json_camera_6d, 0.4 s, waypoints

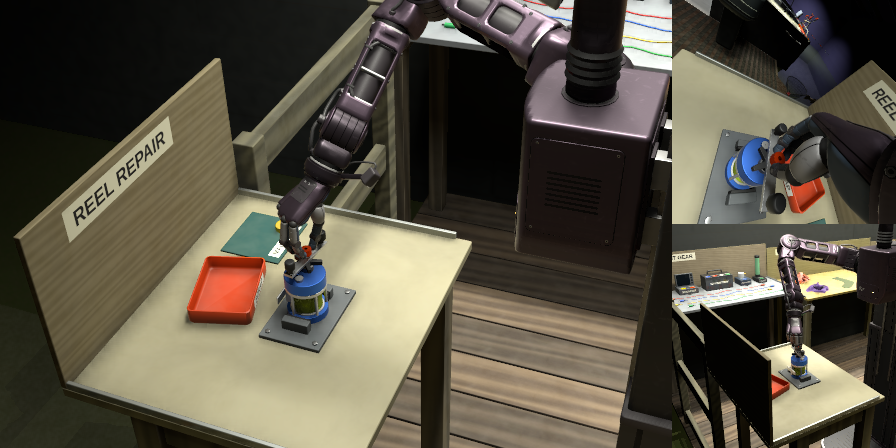R -49 38 1539, 6 80 59, -81 39 -44, 10, tips 12 28 105, 20 51 106, 5 50 105, -9 36 47, -18 35 43. Base. Camera 1075, -6 -80 -59
{"arm": {"position": [-0.049, 0.038, 1.539], "rotation": [0.586, 0.454, -0.671, -0.808, 0.386, -0.445], "gripper": 0.010, "thumb": [0.012, 0.028, 0.105], "index": [0.020, 0.051, 0.106], "middle": [0.005, 0.050, 0.105], "ring": [-0.009, 0.036, 0.047], "little": [-0.018, 0.035, 0.043]}, "base": [0.000, 0.000, 0.000]}

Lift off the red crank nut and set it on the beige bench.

{"arm": {"position": [-0.050, 0.025, 1.526], "rotation": [0.563, 0.462, -0.685, -0.824, 0.374, -0.426], "gripper": 0.000, "thumb": [0.014, 0.038, 0.101], "index": [0.019, 0.043, 0.103], "middle": [0.005, 0.045, 0.103], "ring": [-0.009, 0.036, 0.047], "little": [-0.018, 0.035, 0.042]}, "base": [0.000, 0.000, 0.000]}
